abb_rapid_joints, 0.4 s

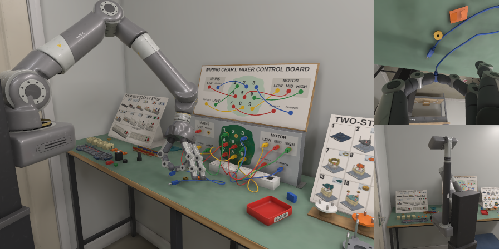R joints 10 47 -42 110 3 58 24, 328 -350 68, -38 1 -93, -14 -99 5, 4, tips 0 -16 159, 30 99 175, 0 11 160, -30 99 175. Torso joints 824. Base. Camera -404 -715 416, 90 39 -22, 39 -92 -1
MoveAbsJ [10.2,47.3,-41.6,109.8,2.5,58.3,23.5], vmax, fine, tool0;
g_MoveTo 4.0;
Set_thumb [0.0,-16.2,158.9];
Set_index [30.3,98.6,175.0];
Set_middle [0.0,11.1,159.8];
Set_ring [-30.3,98.9,174.8];
Set_torso [824.1];
Set_base [0.0,0.0,0.0];

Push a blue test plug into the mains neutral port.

MoveAbsJ [10.1,42.8,-45.0,105.1,-4.9,68.6,20.3], vmax, fine, tool0;
g_MoveTo 0.0;
Set_thumb [0.0,-1.1,148.6];
Set_index [30.3,97.6,175.5];
Set_middle [0.0,-10.3,146.0];
Set_ring [-30.3,97.3,175.7];
Set_base [0.1,0.0,0.0];
